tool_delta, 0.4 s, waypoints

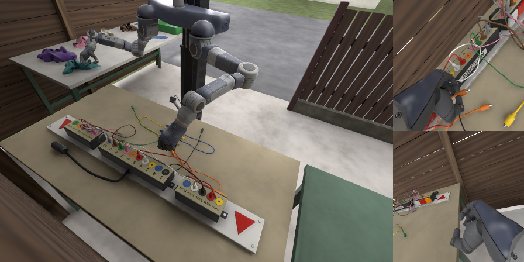R -648 561 1152, 58 57 -58, -71 0 -70, 11, tips 18 28 106, 18 65 108, 7 43 75, -10 41 66, -22 39 59. L -83 610 515, -2 100 3, 75 -1 67, 1, tips 16 -35 106, 20 -56 109, 7 -45 63, -10 -43 56, -22 -42 51. Base. Camera 1482, 4 70 72, 100 -6 0

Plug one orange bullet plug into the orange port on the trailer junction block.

R500500500500500500501t500500500i500500500m500500500r500500500l500500500 L515483460497448485499t503488493i502512492m500500500r500500500l501501501 B500500500
